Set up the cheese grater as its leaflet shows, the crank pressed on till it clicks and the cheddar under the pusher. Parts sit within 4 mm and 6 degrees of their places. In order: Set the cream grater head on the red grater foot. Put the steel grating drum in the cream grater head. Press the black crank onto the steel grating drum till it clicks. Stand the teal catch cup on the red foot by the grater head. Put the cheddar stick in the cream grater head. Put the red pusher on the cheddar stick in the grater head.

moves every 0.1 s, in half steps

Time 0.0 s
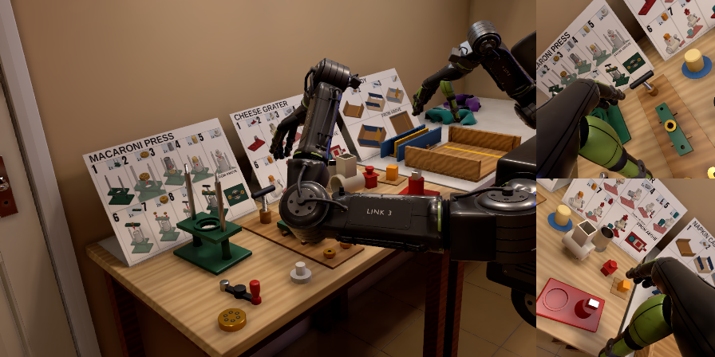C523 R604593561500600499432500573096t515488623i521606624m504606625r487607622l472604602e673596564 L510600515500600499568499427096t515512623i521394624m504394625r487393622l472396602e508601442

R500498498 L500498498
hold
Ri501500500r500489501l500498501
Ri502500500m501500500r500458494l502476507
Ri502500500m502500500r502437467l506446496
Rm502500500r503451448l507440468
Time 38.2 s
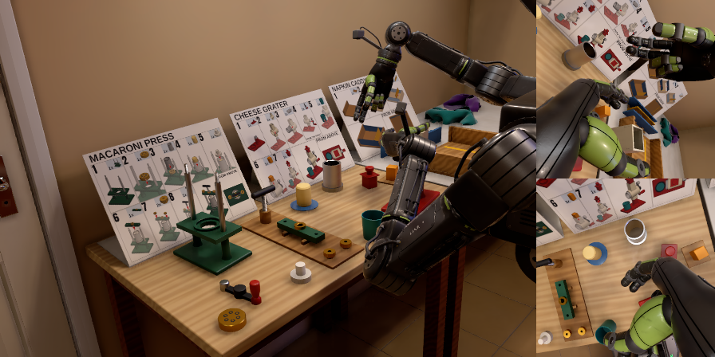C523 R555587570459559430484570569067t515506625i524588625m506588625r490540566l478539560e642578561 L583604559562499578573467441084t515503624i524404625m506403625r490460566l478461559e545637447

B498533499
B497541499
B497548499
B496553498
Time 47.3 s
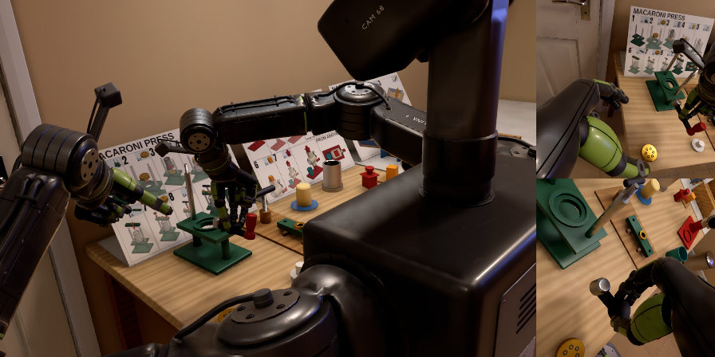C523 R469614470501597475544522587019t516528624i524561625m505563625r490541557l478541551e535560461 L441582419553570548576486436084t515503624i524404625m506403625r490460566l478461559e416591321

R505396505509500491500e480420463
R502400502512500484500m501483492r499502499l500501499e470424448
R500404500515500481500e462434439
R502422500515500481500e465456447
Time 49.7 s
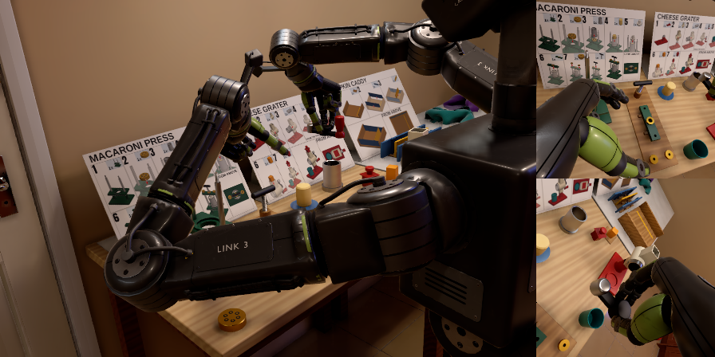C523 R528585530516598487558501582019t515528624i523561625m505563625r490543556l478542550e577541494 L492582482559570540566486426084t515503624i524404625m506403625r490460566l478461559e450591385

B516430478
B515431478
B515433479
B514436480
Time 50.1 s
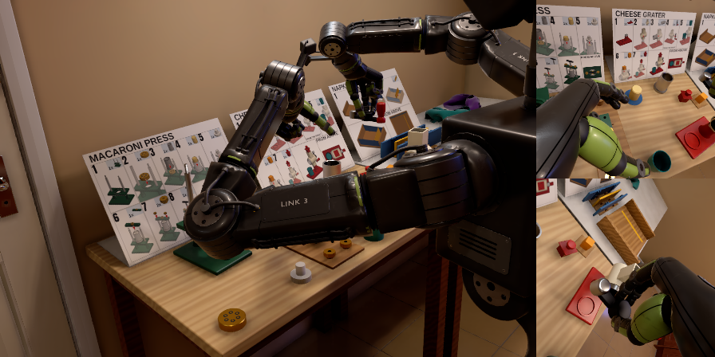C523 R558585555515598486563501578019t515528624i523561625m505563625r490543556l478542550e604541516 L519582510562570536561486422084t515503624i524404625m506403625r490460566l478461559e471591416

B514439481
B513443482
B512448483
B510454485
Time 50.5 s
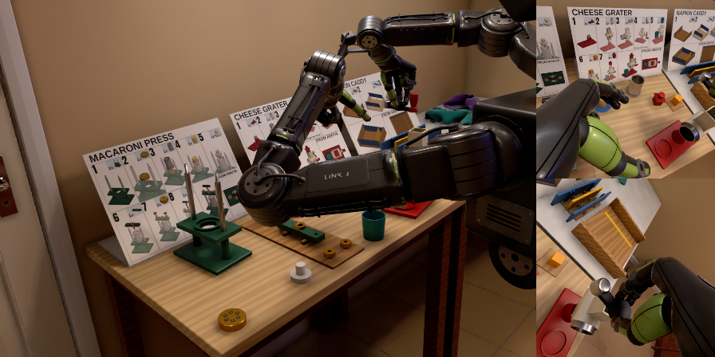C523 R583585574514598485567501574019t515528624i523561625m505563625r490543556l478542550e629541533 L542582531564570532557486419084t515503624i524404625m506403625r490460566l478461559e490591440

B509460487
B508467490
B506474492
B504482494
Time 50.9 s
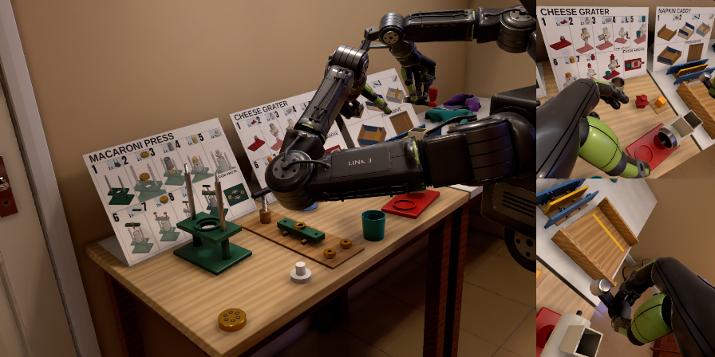C523 R598585584514598485569502572019t515528624i523561625m505563625r490543556l478542550e644541542 L556582542564570531554486417084t515503624i524404625m506403625r490460566l478461559e502591454

B502490497
hold
hold
hold
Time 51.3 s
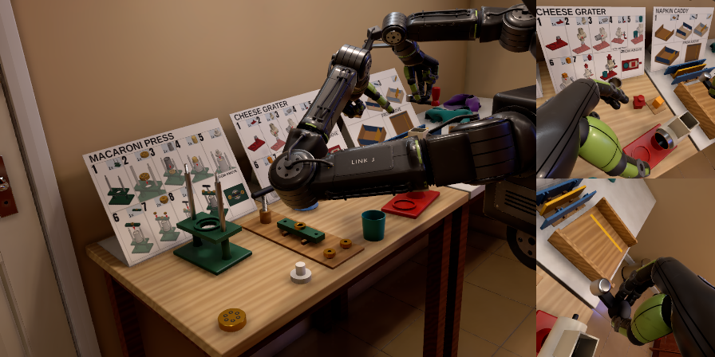C523 R599585584514598485569501572019t515528624i523561625m505563625r490543556l478542550e646541544 L557581542565570531554486417084t515503624i524404625m506403625r490460566l478461559e504591456

hold
hold
hold
hold
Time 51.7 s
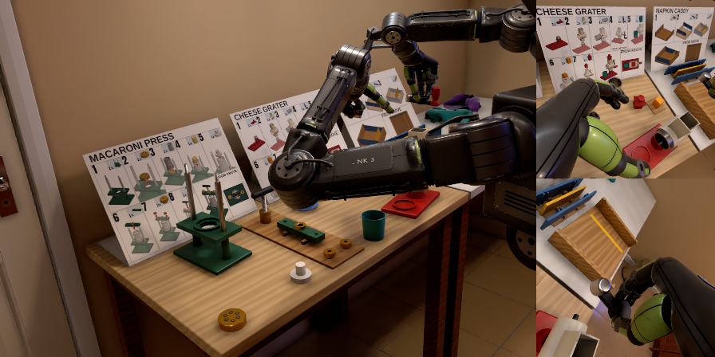C523 R599585585514598485569501572019t515528624i523561625m505563625r490543556l478542550e646541544 L557582543565570530554486417084t515503624i524404625m506403625r490460566l478461559e504591456

hold
R504502499501492506500 L510508500503498495500t500502500i500498500m500498500
R508508501500482514500 L519522505509494491500
R512512502499476520500 L530542512514488484500
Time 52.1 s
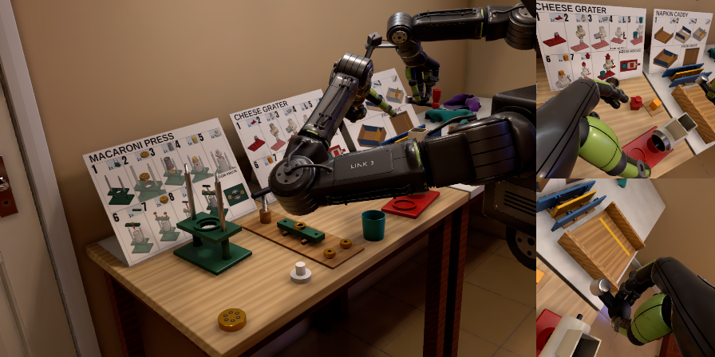C523 R599586585510598486564504576019t515528624i523561625m505563625r490543556l478542550e651540546 L558584543566567534555487418088t515505624i524402625m506402626r490460566l478461559e505593455

R515516504499472522500 L539558516517484479500
R513518504500470524500 L539568514520484475500
R513518504500470524500 L536572513520482473500
R513518504498472525500 L534574513520482475500
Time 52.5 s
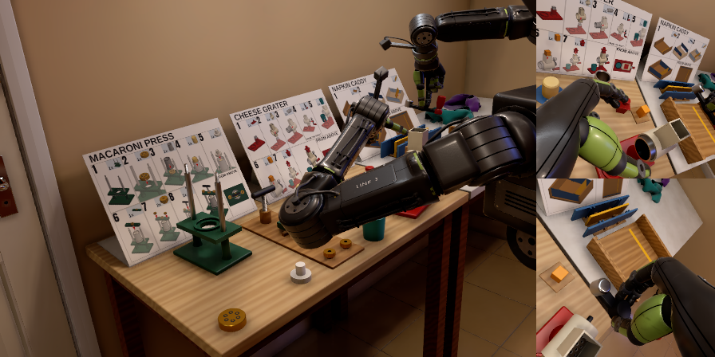C523 R601591586495599486542515590019t515528624i523561625m505563625r490543556l478542550e667540550 L567600548571546553564487424088t515505624i524402625m506402625r490460566l478461559e508608449

R513518506498472525500 L534574513522482474500
R515518506498472525500 L534574513522482474500
R517518505496472527500e572522509 L535572515520482475500
R517518507496472527500 L535570517520482475500
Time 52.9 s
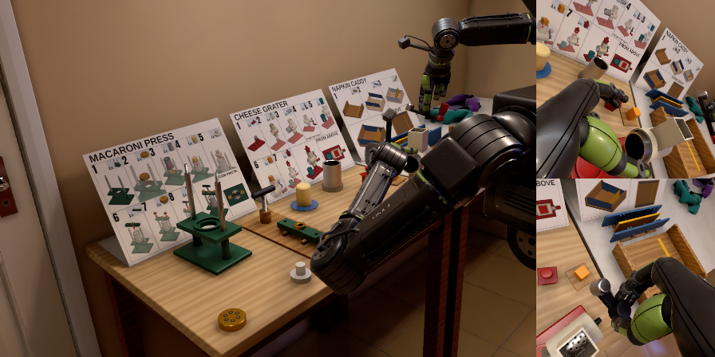C523 R604595588479596481519523596019t514528624i523561625m505563625r490543556l478542550e682545554 L574616553570523567571486431088t515505624i524402625m506402625r490460566l478461559e521630443

R517518507496472525500 L539566518520480475500e611598471
R515518508496474525500 L546556523521480477500
R515520508496474527500 L549542529519482479500
R515522508494474527500 L546524533512488486500
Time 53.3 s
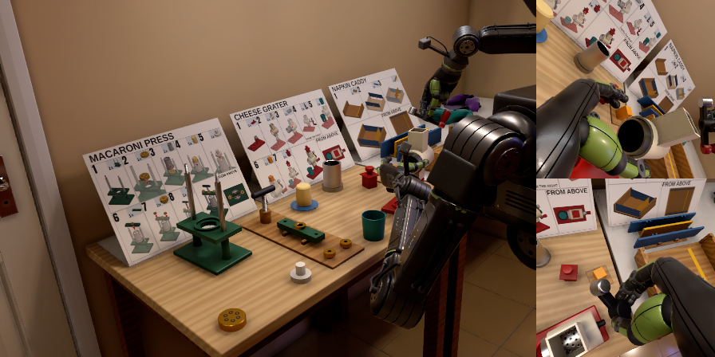C523 R606599589466590472494527596019t514528624i523561625m505563625r490543556l478542550e696553555 L584627559564502577576483438088t515505624i524402625m506402625r490460566l478461559e547649439

R515522508494474527500 L540506536505494493500
R511522506494476529500 L530498534
R509524505494476529500 L520498525
R509526505494476529500t504534486i498484494m500482491 L510498513
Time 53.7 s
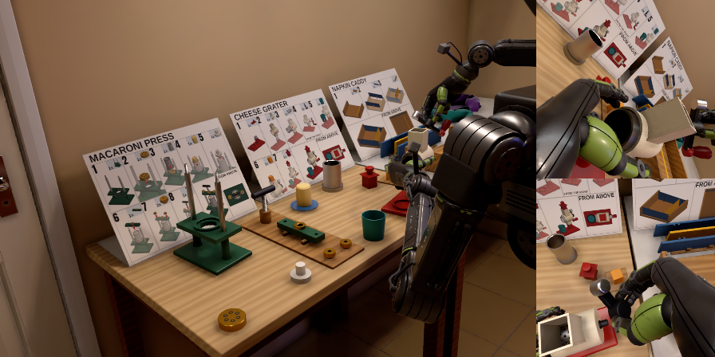C523 R608604591454580461470527591019t514528624i523561625m506563625r490543556l478542550e707564554 L590627566563500578577483438088t515505624i524402625m506402625r490460566l478461559e559652445

R509526503494476529500
R508526501494478529500
R507528503494478529500
R507530503495478531500
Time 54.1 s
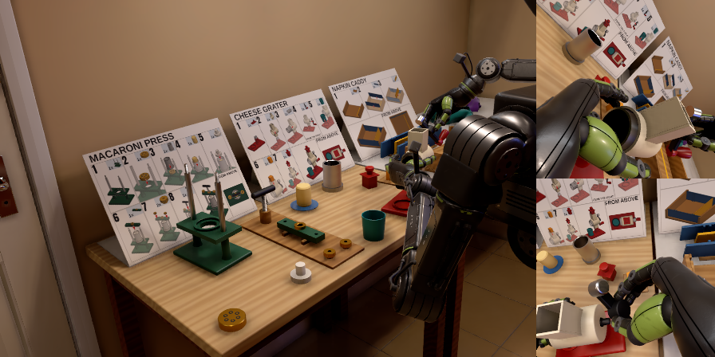C523 R610610592445566449450522583019t514528624i525560625m507563625r490543556l478542550e712575553 L590627566562500578577483438088t515505624i524402625m506402625r490460566l478461559e559652446

R507530503495480531500
R504530501495480533500
R502530498495480533500
R504530497495482533500
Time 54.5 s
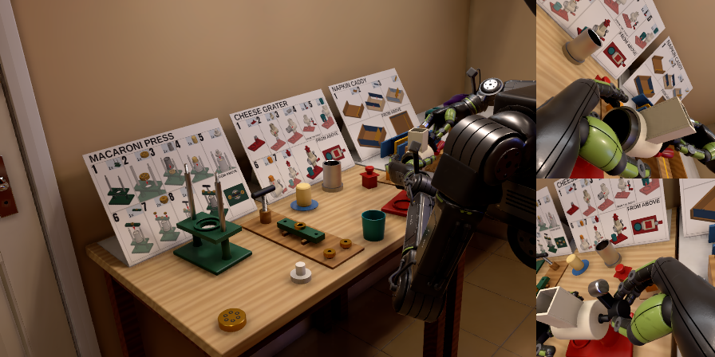C523 R611617593439550438434511574019t514528624i525560625m507563625r490543556l478542550e712588552 L590627566562500578577483438088t515505624i524402625m506402625r490460566l478461559e559652446

R502530498497484533500t505534486
R500532498497484535500
R499532496498484537500e460578490
R497532492500486536500e453584485
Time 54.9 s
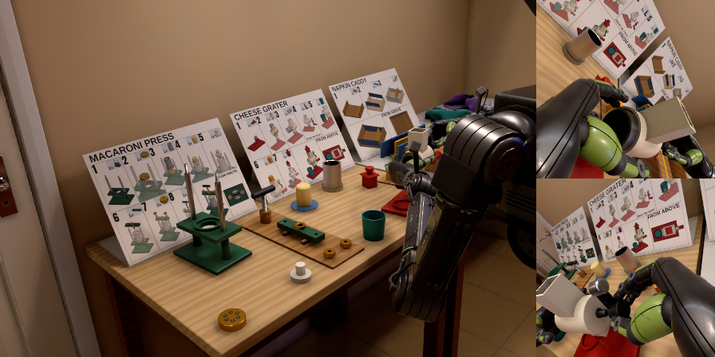C523 R611623593436532430425494566019t515528624i525560625m507563625r490543556l478542550e706603550 L590627566562500578577483438088t515505624i524402625m506402625r490460566l478461559e559652446

R492530487499488533500e451576483
R487518482500492524500e461554486
R485508480500496516500
R492500487501498508500
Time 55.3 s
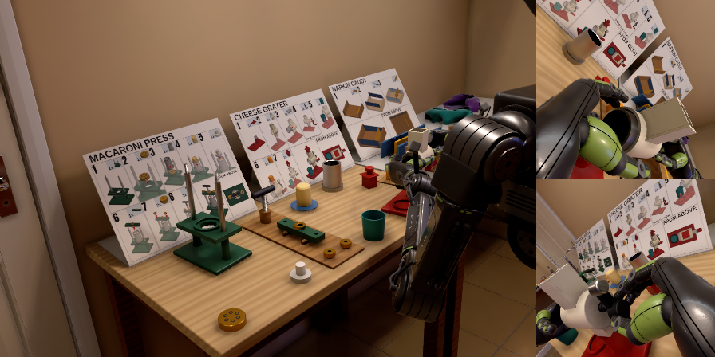C523 R609627590435521427424481562019t515528624i525560625m507563625r490543556l478542550e698615547 L590627566562500578577483438088t515505624i524402625m506402625r490460566l478461559e559652446

hold
hold
R497496496500500500500
Rt505534485i495484493
hold
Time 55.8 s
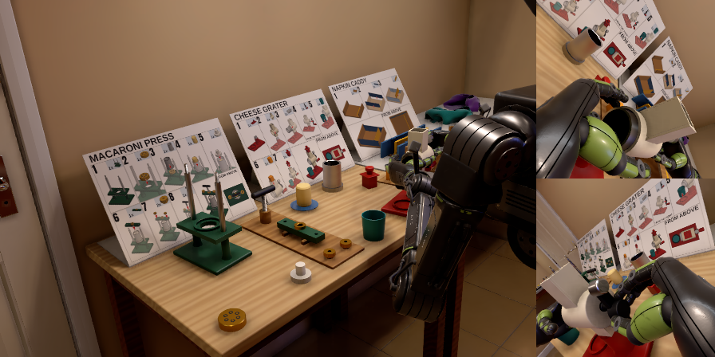C523 R609627590435521427424481562019t515528624i525560625m507563625r490543556l478542550e698616547 L590627566562500578577483438088t515505624i524402625m506402625r490460566l478461559e559652446

hold
R498498498 L497498496
R495498497 L495498497
hold
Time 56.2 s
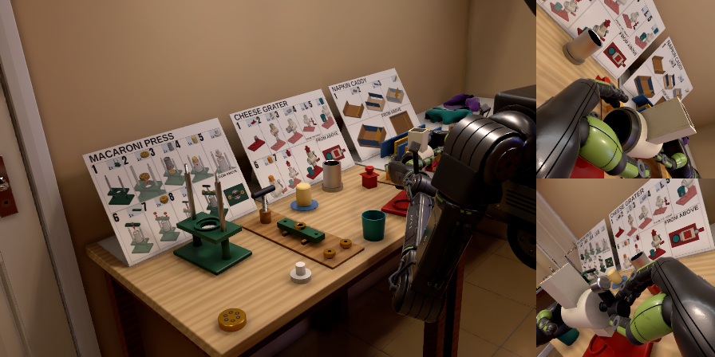C523 R608627590435521427424481562019t518528624i523562625m507562625r490543556l478542550e698616547 L590627566562500578577483438088t515505624i524402625m506402625r490460566l478461559e559652445

hold
Rt502533486
hold
R500496498501500504500
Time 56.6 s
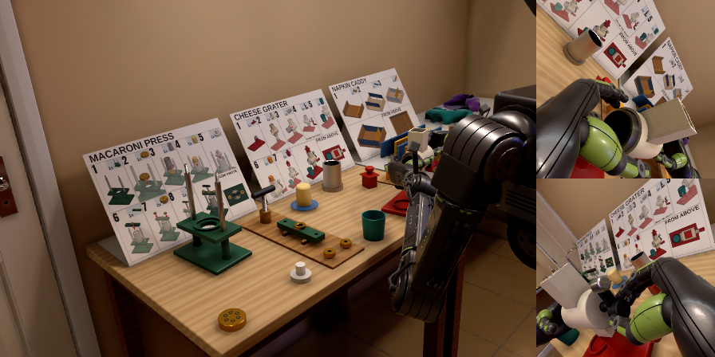C523 R608627590435521427424481562019t518528624i523562625m507562625r490543556l478542550e698616547 L590627566562500578577483438088t515505624i524402625m506402625r490460566l478461559e559652445

R498494498504498512500e483518495
R495492497507498517500t501533486
R493492497507498519500e468528489
R493492497505500517500e470524490
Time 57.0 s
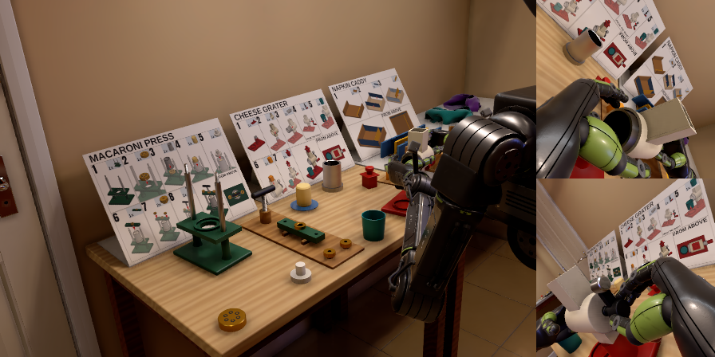C523 R608625590434515427427469560019t518528624i523562625m507562625r490543556l478542550e694620545 L590627566562500578577483438088t515505624i524402625m506402625r490460566l478461559e559652446

R493498493e485514492 L502498500
R492496489t500533486 L505498503
R492496489 L507498503e498498510
R494498489 L505498503e497498509
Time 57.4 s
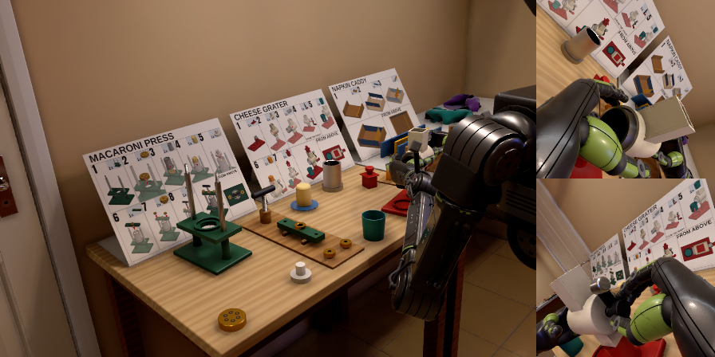C523 R606625588433514427427467560019t516528624i523562625m507563625r490543556l478542550e692623544 L591627567563500578577483438088t515505624i524402625m506402625r490460566l478461559e559652447

R492498489 L503498504
R492498487 L503496504
R492498487t501533486i498483494 L502498502
R492498489 L502498502
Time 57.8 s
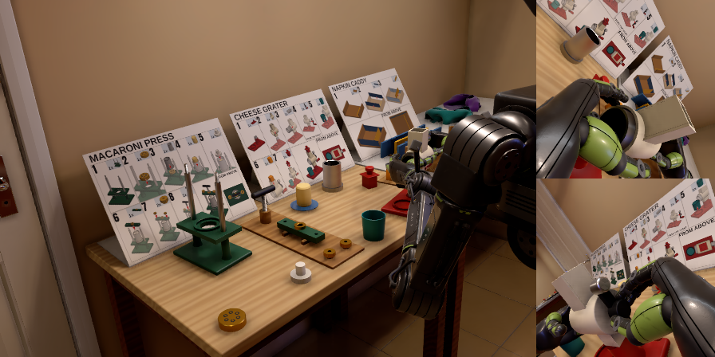C523 R605625586433514427427467560019t516528624i523561625m507562625r490543556l478542550e693623543 L591627568562500578577483439088t515505624i524402625m506402625r490460566l478461559e559652447

R493498491
L504496501
hold
Lr499500501
L504496499
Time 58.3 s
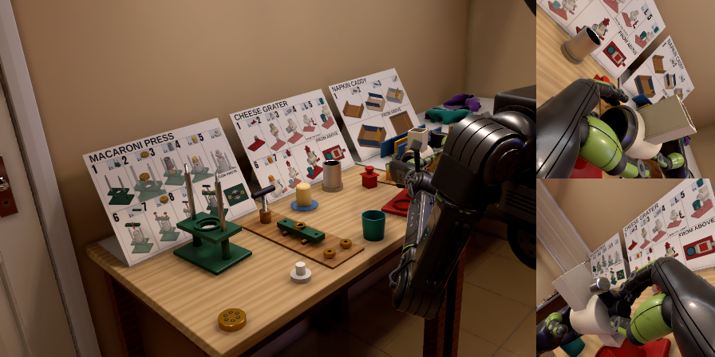C523 R605625586433514427428467561019t516528624i523561625m507562625r490543556l478542550e693624543 L591627568562501578577483439088t515505624i524402625m506402625r490460566l478461559e559652448

R497500496 L502496498
R500500498 L499496494
R500498498 L497496494
R500498500 L497496494
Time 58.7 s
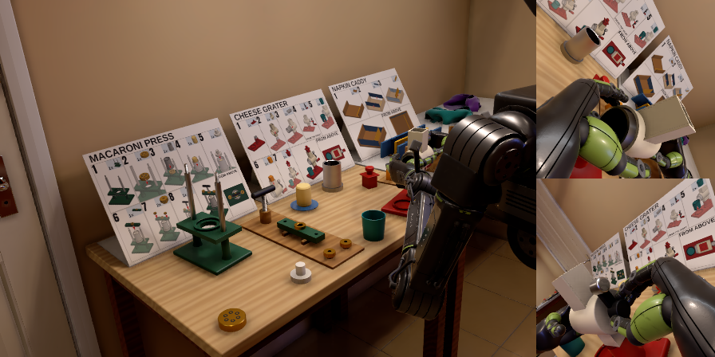C523 R605625586433514427427467560019t516528624i523561625m507562625r490543556l478542550e693624543 L591627567562500578577483439088t515505624i524402625m506402625r489460566l478461559e559652447

Lr501500500
L497498496
Rt500534486i498484494
hold
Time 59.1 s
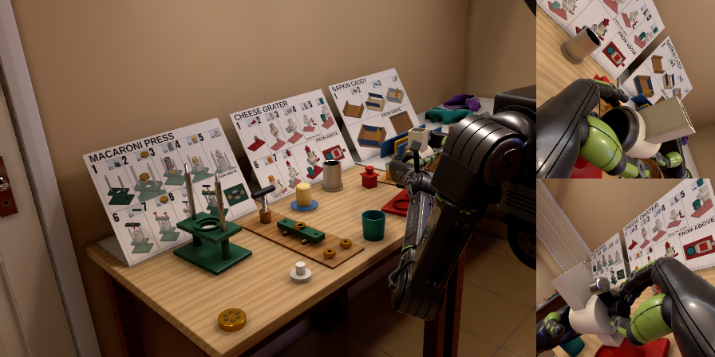C523 R605626587433514427427467560019t516528624i524561625m507562625r490543556l478542550e693623543 L591627567562500578577483438088t515505624i524402625m506402625r490460566l478461559e559652447

Rt499524492i498489496m499487494 L497498494t500497501
R499498496t500507498i498497499m500496498 L487498484t500491501i500503501m500503500r500500499
Rt501499500i499502500m500501500 L477498471t500498500i500501500m500501500
Rt501497500i499504500m500503500 L470498462499504504500t500492501i499504501m500504500r500500498l501499499
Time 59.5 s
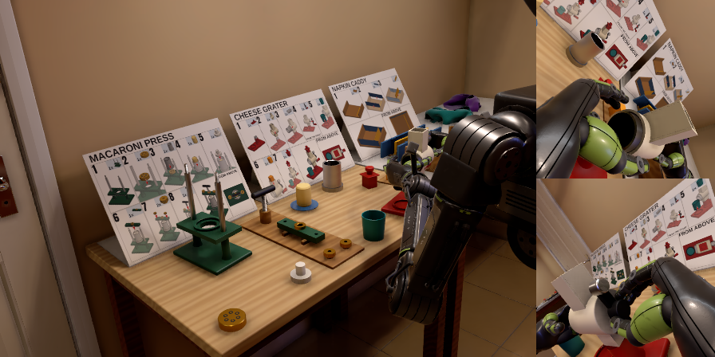C523 R605626587433514427427467560023t516526624i524563626m507564625r490543556l478542550e693624543 L588627563563500578577483438081t515500625i524403626m506403625r490460566l479461559e557652444

Rt500495500i500506500m500505500 L467498458498510510500t500503500i500500499m500501500r499500500l500499500
R497498496t499484499i501519499m500518499r500499502l500499501 L468496462497516521500
R500496500t499486500i500518500m500518500r500498506l500499504 L473492468496520527500t500505499m500499500r500500501l500500501e387442491
R507490509t499491500i499512500m500511500r500498504l501498507 L475492471495524531500
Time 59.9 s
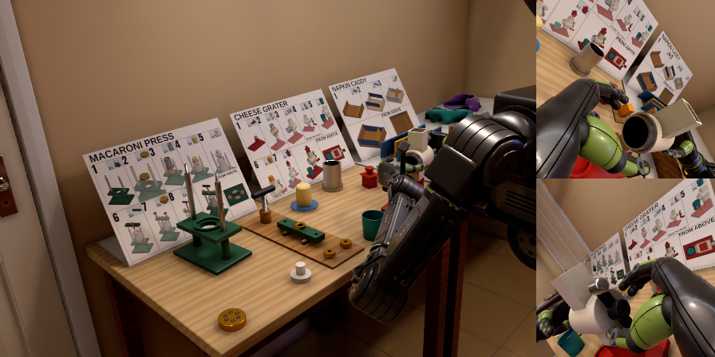C523 R605625587433514427427467560055t515512624i524581625m507582625r490541559l478541553e693624543 L581627555570514570571493430083t515502625i524403625m506404625r490460566l478461560e538644438

R517482520i499503500r500499506 L475494471495524531500
R527474530r500499505l500500502 L477492471495524531500
R532472538504500497500l500500502 L477494471495524531500
R526474540512502488500r500500502l501499502 L478496473495524531500
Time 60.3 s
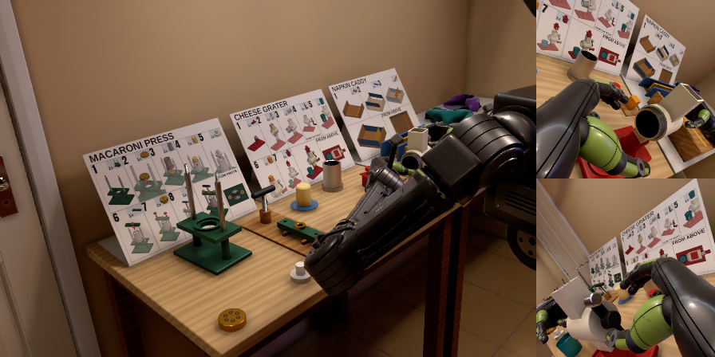C523 R611621594433517428427467560057t515511624i523582625m507582625r490540565l478540558e692619546 L576627549576534556558505419084t515503624i524403625m506404625r490460566l479461560e518626437

R514480536519502479500r500500501 L476498473495524531500
R497492533522502472500 L476500473495524531500
R483502531522504472500 L475504471495524531500
R472506529524504472500 L478506473493524531500
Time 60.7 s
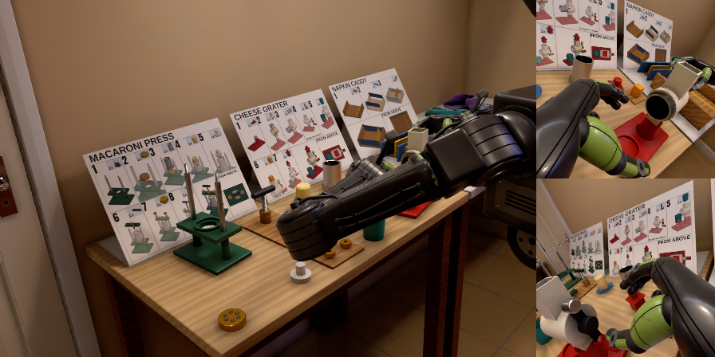C523 R609621602437541434422473557057t515511624i523582625m507582625r490540566l479539559e689610552 L570628543574553541541512410084t515503624i524403625m506404625r490460566l479461560e506607436

R469508525524504472500 L478508473493524531500
R469510525524504472500 L478508475495524531500
R469510525524504472500 L478510475495522531500
R467508523524502472500e470462513 L480508473495524531500
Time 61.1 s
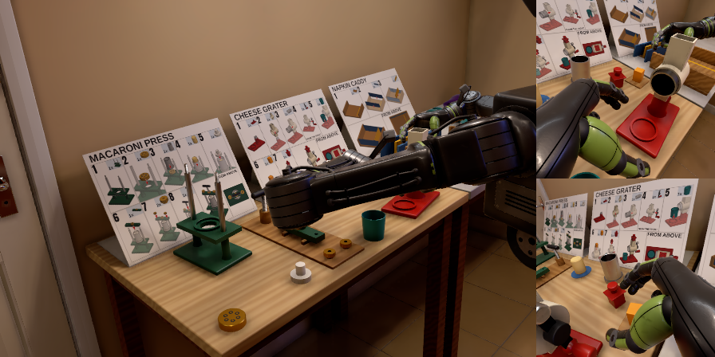C523 R602624608447564445419479554057t515511624i523582625m507582625r490540566l479539559e683603555 L565631537565571526522515404084t515503624i524403625m506404625r490460566l479461560e501592435

R469508523524504472500e472464512 L482510472495524531500
R467506523524504474500e465466511 L482508474495524531500
R465506522524504474500 L480508475493524533500
R462506516524504472500 L480506475495524533500
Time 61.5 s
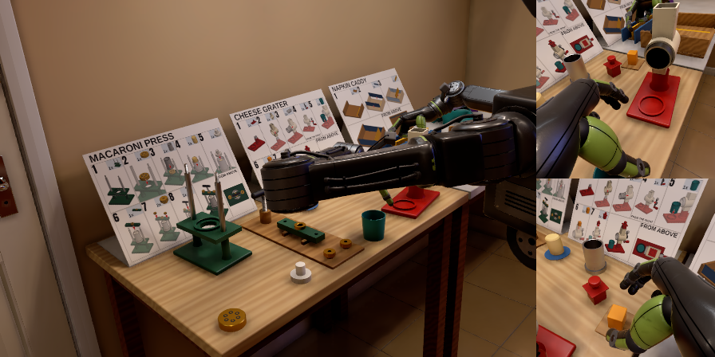C523 R595627613460582459417486554057t515511624i523582625m507582625r490540566l479539559e676596558 L560633531550586512501513401084t515503624i524403625m506404625r490460566l479461560e500584435

R463506512524504472500 L480504473495522531500
R466514503524504474500 L482504472495522531500
R473526496524502474500 L482506472495524531500
R483536493522502472500 L484510476495524531500
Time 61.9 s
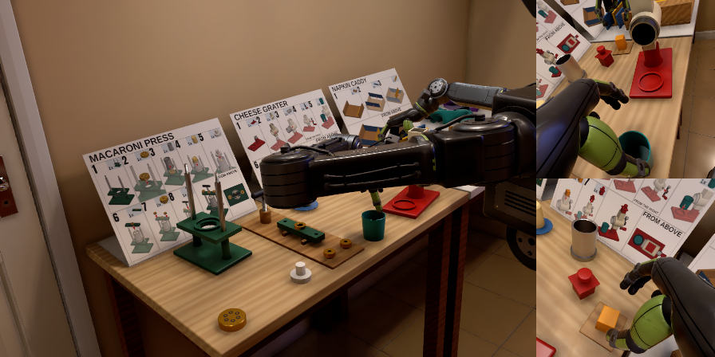C523 R588633615478594475416494554057t515511624i523582625m507582625r490540566l479539559e671592558 L554635525530595501482507402084t515503624i524403625m506404625r490460566l479461560e500582434

R487536492522504474500 L487514480494522529500
R493530493517504481500 L494518487495516523500
R497522494510502488500 L499518492497512517500
R499510496505500495500 L502512498
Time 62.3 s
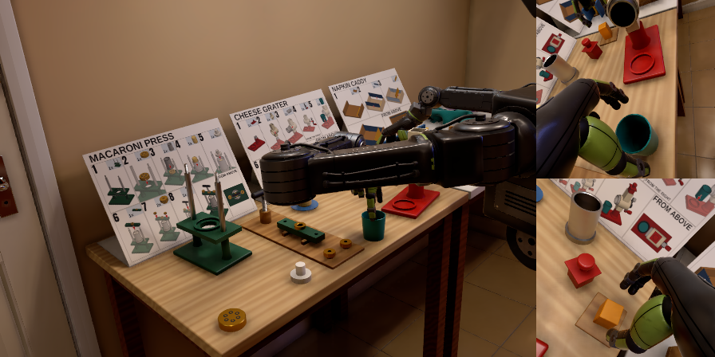C523 R587639614490598486417499555057t515511624i523582625m507582625r490540566l479539559e670592558 L552639522515599495470500405084t515503624i524403625m506404625r490460566l479461560e500581436

L502502500501502504500
R504498497 L502498500
hold
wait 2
R504498499 L504498499
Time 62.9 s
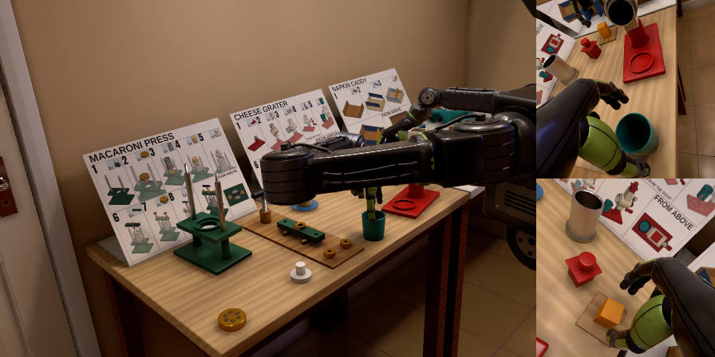C523 R587639614490599487417499555057t515511624i523582625m507582625r490540566l479539559e670593558 L552640522514599496470500405084t515503624i524403625m506404625r490460566l479461560e500581436

L506498501
R504498499
hold
hold
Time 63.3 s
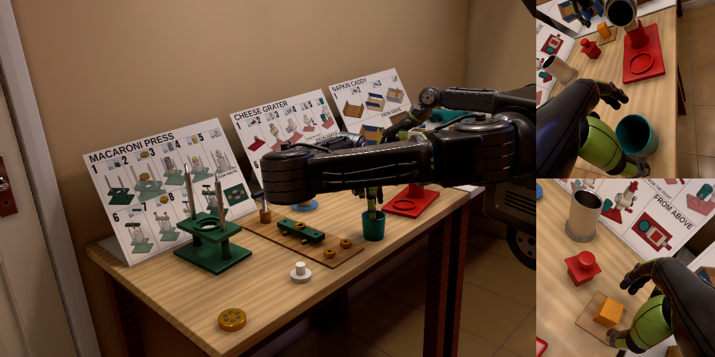C523 R587639614490599487417499555057t515511624i523582625m507582625r490540566l479539559e670593558 L553640523514599496470500405084t515503624i524403625m506404625r490460566l479461560e500581437

L502498498
L502502498t500495500i500507500m500505500
L500512500500500498500
L498520502t500495500i500506500m500505500
L500524500t500495500i500507500m500505500
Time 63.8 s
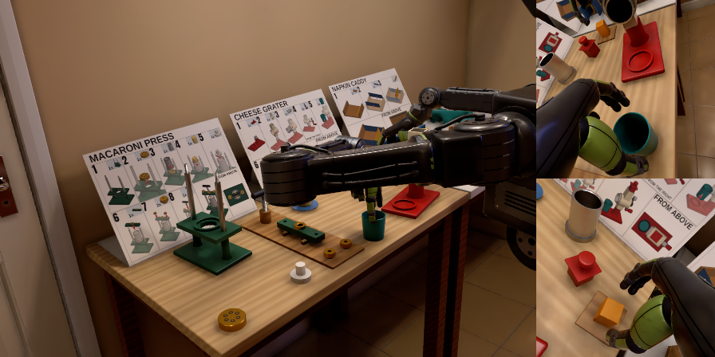C523 R587639614490599487417499555057t515511624i523582625m507582625r490540566l479539559e670593558 L552642523515599495470500405073t515498624i524410625m506409625r490460566l479461560e500582437

L502522500t500495500i500507500m500505500e501504508
L502518498t500495500i500506500m500505500e501502506
L502510500t500496500i500506500m500505500e501502506
L502506498t500496500i500506500m500505500
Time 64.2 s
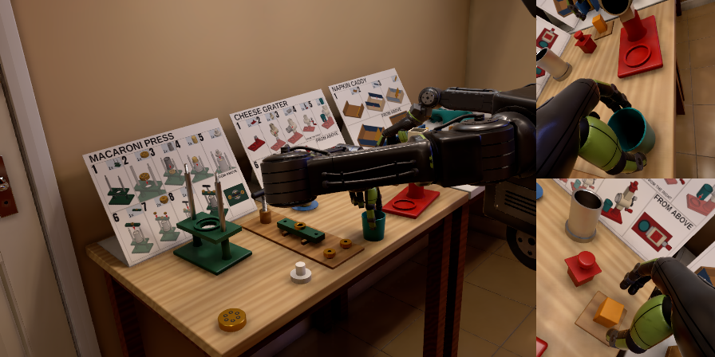C523 R587640614490599487417499555057t515511624i523582625m507582625r490540566l479539559e670593558 L552647523515599495470500405060t515492624i524418625m506415625r490460566l479461560e500583438

Lt500496500i500505500m500505500
L502500498t500496500i500505500m500505500
Lt500501500i500500501m500505500
L502498500t500501500i500499500m500505500
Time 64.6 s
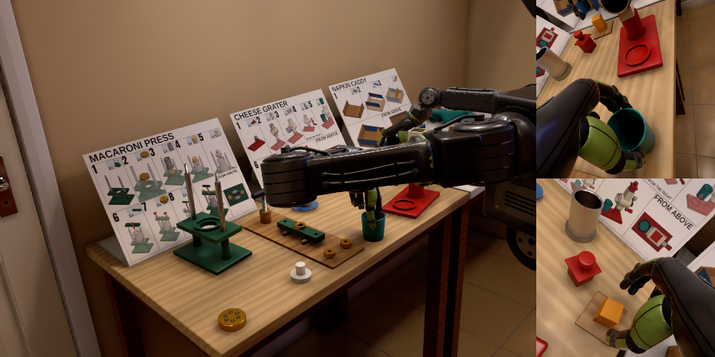C523 R587639614490599487417499555057t515511624i523582625m507582625r490540566l479539559e670593558 L552647523515599496470500405053t515490624i524422625m506420626r490460566l479461560e500583438

Lt500497500i500501500m500501500
Lt500489499i499504499m500502499r500500498l500500498
Lt501484498i499507499m500504498r500500497
Lt501484498i499507499m500507498r500500497l501500497
Li499509499m500509498r500500497
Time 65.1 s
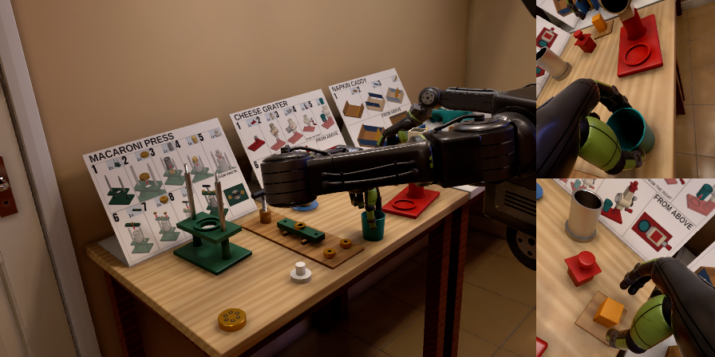C523 R587639614490599487417499555057t515511624i523582625m507582625r490540566l479539559e670593558 L552647523515599495470500405050t515488624i524423625m506421625r490460563l479461557e500583438

L502490498r500500497l501499498
L502478498r500500497l501499498
L503466506500492500500t500485499r500500497l500500498
L509458517500480500500l500500498
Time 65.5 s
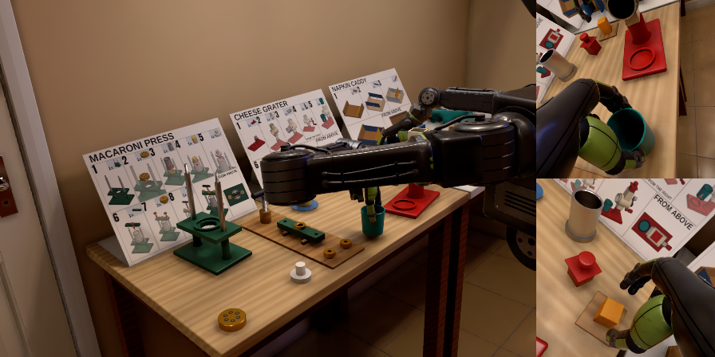C523 R587639614490599487417499555057t515511624i523582625m507582625r490540566l479539559e670593558 L552642524515599496474500403050t515488624i523424625m506422625r490460559l479460554e500582438

L517462530500472500500r500499497l500500498
L524472541500468500500
L533482545500466500500t501484498i500507499l500499498
L538484547500464502500
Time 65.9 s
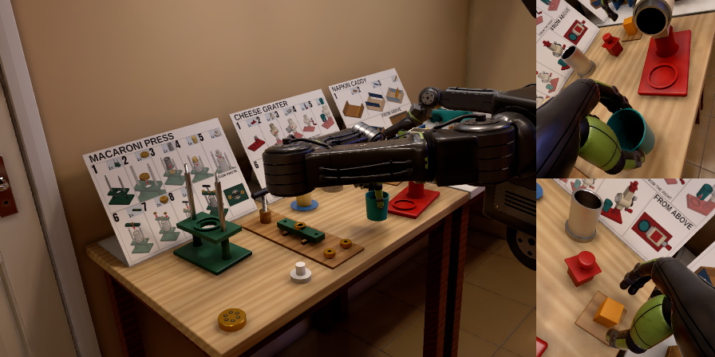C523 R587640614490599487417499555057t515511624i523582625m507582625r490540566l479539559e670593558 L558637533516599500498500400050t515488624i524424625m506422625r491459557l479459552e501582447

L543486544500464502500r499499499
L547486539502466500500e524502579
L548488535502466500500
L548488537500464502500r500498499l500499499
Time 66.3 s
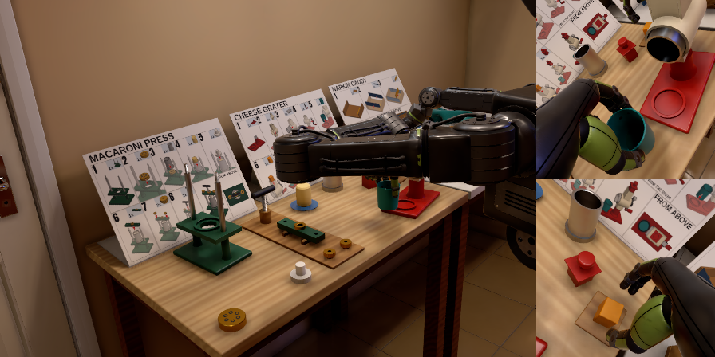C523 R587639614490599487417499555057t515511624i523582625m507582625r490540566l479539559e670593558 L567635542515599504524500403050t515488624i524424625m506422625r490458556l478459551e506583464

L546490537500464500500
L545494540500466500500
L543502540500466500500
L540514538500466502500e558510572
